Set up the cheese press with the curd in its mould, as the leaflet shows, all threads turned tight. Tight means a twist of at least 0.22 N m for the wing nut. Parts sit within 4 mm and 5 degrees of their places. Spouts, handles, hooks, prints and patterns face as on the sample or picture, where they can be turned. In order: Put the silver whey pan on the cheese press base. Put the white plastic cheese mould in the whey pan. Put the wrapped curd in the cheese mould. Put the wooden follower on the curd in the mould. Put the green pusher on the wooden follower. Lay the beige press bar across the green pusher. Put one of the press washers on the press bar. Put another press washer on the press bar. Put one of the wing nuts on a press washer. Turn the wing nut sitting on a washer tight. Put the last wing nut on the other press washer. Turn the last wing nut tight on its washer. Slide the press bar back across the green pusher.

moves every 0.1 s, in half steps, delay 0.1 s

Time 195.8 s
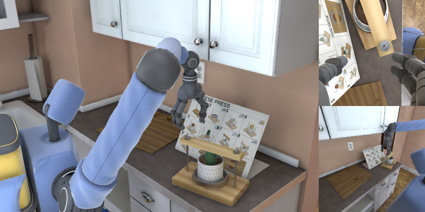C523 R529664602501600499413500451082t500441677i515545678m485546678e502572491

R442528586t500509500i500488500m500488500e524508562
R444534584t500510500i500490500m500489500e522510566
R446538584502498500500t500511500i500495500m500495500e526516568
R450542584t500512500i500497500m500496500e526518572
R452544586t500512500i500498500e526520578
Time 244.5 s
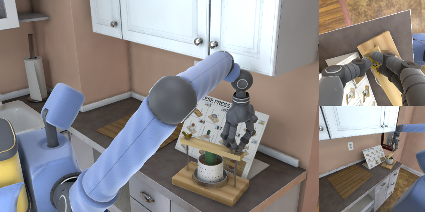C523 R576669555503600504408504462004t500489676i515507676m485526679e509582458

R494496498500548500500e508506498
R494498496500566500500
R492496498500576500500
R494498498498576500500e514508502
R494498498498568500500
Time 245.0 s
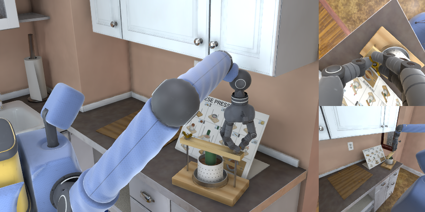C523 R575669554505600502401504515004t500489676i515507676m485526679e512584458

R494496500500542500500
R496496500500514500500
hold
hold
R494498502t500501500i500499500
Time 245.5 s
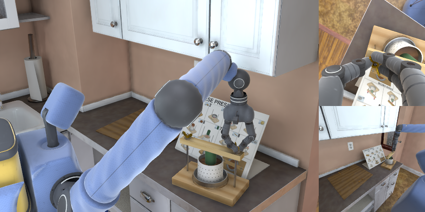C523 R575669554505600501408504540004t500489676i515507676m485526679e512584458

Rt500501500m500499500
R494498502t500499500i500501500m500501500
R494496502t500498499i500502499m500503500
R494496502t500497499i500504500m500505500
R494496502t500497499i500505500m500505500
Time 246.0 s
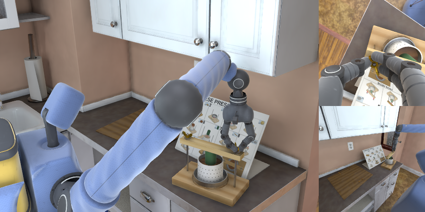C523 R574669554505600501408504540009t500486676i515509675m485527679e512584458

R494496502t500484500i500515502m500511500
Rt500476500i500520502m500512499
R496498502t500483500i500517502m500507499
R494496500500498500500t500493500i500510501m500500499
R484492492500486504500i500505500m500496499
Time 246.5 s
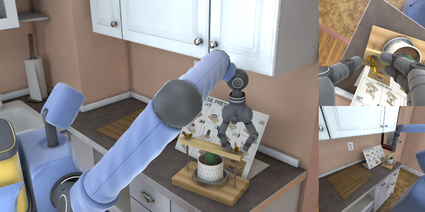C523 R573669554505600501408504540047t500465676i515529678m485539678e512584458

R472488484498472508500t500501500m500494500e486494494
R460490482498466508500e480492488
R450494488498466504500e482496478
R450498498500466500500t500501500e486498480
R456498510500466500500t500502500e490496490
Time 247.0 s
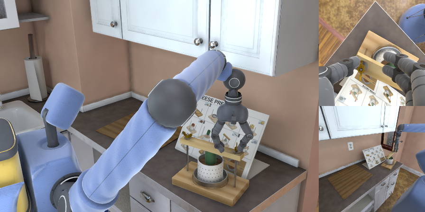C523 R564667550500600500401500513046t500464677i515532678m485533678e507583453

R468498522500466500500t500503500e496494508
R480498532500466500500t500504500
R498496536500466502500
R514496532500466502500t500502500
R530500522500466500500
